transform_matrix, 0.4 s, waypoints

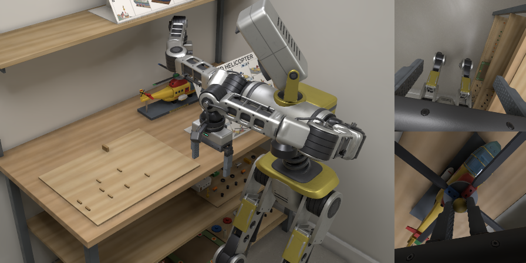R -167 -722 172, 0 0 -100, -78 63 0, 21. L 403 2 321, 0 0 -100, 0 -100 0, 110. Base. Camera 1305 817 1200, -61 -59 -54, -70 71 2
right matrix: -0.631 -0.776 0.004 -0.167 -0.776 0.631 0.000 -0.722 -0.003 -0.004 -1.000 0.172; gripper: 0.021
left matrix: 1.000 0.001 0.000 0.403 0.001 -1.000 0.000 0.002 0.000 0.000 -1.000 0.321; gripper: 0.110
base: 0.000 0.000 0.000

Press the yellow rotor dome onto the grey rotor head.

right matrix: -0.619 -0.785 -0.009 -0.167 -0.785 0.619 -0.011 -0.721 0.014 0.000 -1.000 0.167; gripper: 0.000
